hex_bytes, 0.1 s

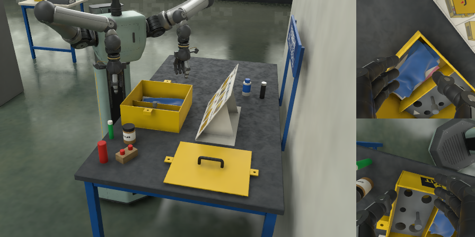R -308 712 1578, -1 100 1, -11 -1 99, 60, tips 0 -40 145, 23 38 147, 0 38 147, -23 37 147. L 35 710 1769, 0 100 -1, 44 -1 -90, 52, tips 0 36 145, 23 -34 147, 0 -34 147, -23 -34 146. Base. Camera 912, 0 49 87, 100 -1 0

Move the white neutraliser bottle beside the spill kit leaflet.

7FB7FD80180080080085B80080080080080080080080080080080080080480480380080080097580080080080080080080080080080080080082983685E
